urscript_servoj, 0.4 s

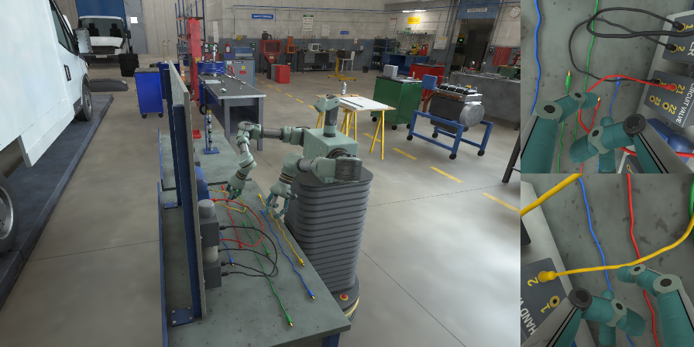R joints 98 19 -111 106 -143 98 111, 546 -100 127, 40 -21 -89, -55 72 -42, 31, tips 0 28 102, 18 11 146, -18 11 146. L joints 130 57 -125 138 -132 94 96, 436 299 243, 43 16 -89, 62 67 42, 31, tips 0 -28 103, 18 -10 147, -18 -11 146. Torso joints 308. Base. Camera 833 1413 973, -27 -87 -42, -96 29 1
servoj([1.7168, 0.3307, -1.9458, 1.8460, -2.4910, 1.7166, 1.9364]) # right
rq_move(199) # right
set_thumb([0.000, 0.028, 0.102]) # right
set_index([0.018, 0.011, 0.146]) # right
set_middle([-0.018, 0.011, 0.146]) # right
servoj([2.2602, 0.9888, -2.1748, 2.4075, -2.3105, 1.6330, 1.6795]) # left
rq_move(199) # left
set_thumb([0.000, -0.028, 0.103]) # left
set_index([0.018, -0.010, 0.147]) # left
set_middle([-0.018, -0.011, 0.146]) # left
set_torso([0.308])
set_base([0.000, 0.000, 0.0000])

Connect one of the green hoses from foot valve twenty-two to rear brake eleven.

servoj([1.7149, 0.3417, -1.9467, 1.8527, -2.4943, 1.7122, 1.9377]) # right
rq_move(200) # right
set_thumb([0.000, 0.028, 0.103]) # right
set_index([0.019, 0.010, 0.146]) # right
servoj([2.2584, 0.9754, -2.1697, 2.4087, -2.3082, 1.6372, 1.6884]) # left
set_index([0.019, -0.011, 0.147]) # left
set_middle([-0.019, -0.010, 0.146]) # left
set_base([0.000, 0.088, -0.0005])
